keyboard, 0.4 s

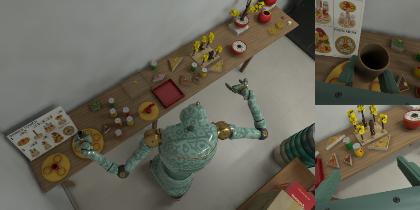R 663 1626 958, -24 54 81, 96 0 29, 110. L -504 1708 543, -42 58 70, 86 0 51, 39. Base. Camera 1942, 3 91 42, 100 -4 0

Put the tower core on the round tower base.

L> f12 w1 x3
